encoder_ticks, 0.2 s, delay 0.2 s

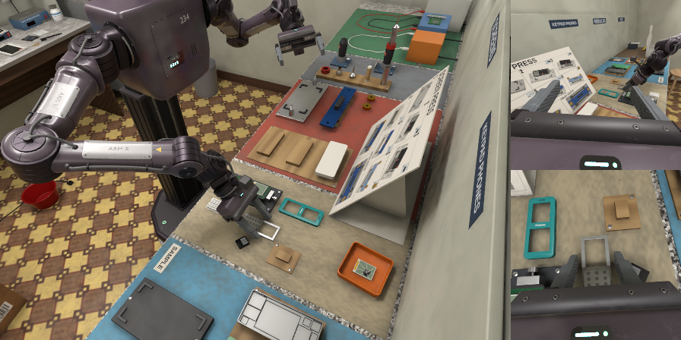R joints 75 63 -96 112 -38 -37 -65, 556 -224 17, 63 7 -77, 11 -99 0, 56. L joints -26 41 39 138 -50 18 -129, 427 195 268, 63 -78 -7, -77 -61 -19, 110. Torso joints 660. Base. Camera 844 -577 712, -43 53 -73, 81 58 -6
2901,2765,950,3328,1621,1632,1308,56,1757,2509,2495,3622,1477,2255,578,110,660,0,0,2048

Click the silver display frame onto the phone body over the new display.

2902,2763,952,3327,1614,1630,1316,16,1757,2509,2495,3622,1477,2255,578,110,660,0,0,2048
